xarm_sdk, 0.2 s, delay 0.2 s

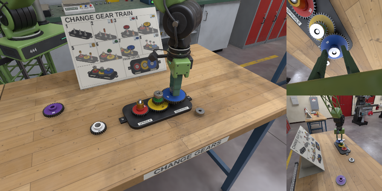R 917 -50 915, 0 0 -100, -53 85 0, 40. Base. Camera 1048 -540 1279, -37 70 -61, 89 45 -2
arm.set_servo_cartesian([917.4, -49.6, 914.9, 180.0, 0.0, -148.3])
arm.set_gripper_position(330)
base.move(0.0, 0.0, 0.0)

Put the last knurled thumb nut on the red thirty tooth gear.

arm.set_servo_cartesian([922.1, -50.1, 950.6, 180.0, 0.0, -145.3])
base.move(0.1, 0.0, 0.0)
